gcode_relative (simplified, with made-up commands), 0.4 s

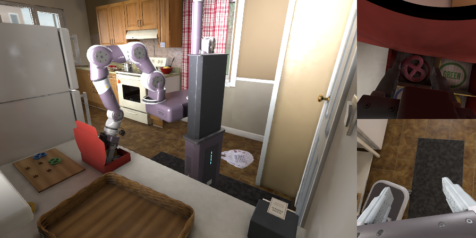R 263 -313 128, 46 26 -85, 50 -87 0, 94. L 69 493 54, -9 41 -91, 98 19 -1, 59. Base. Camera -769 758 566, 69 -63 -36, -67 -74 1

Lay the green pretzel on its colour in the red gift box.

T2 G91 G1 X42.7 Y-11.0 Z55.3 A-6.6 B0.9 C-13.1 S59.4
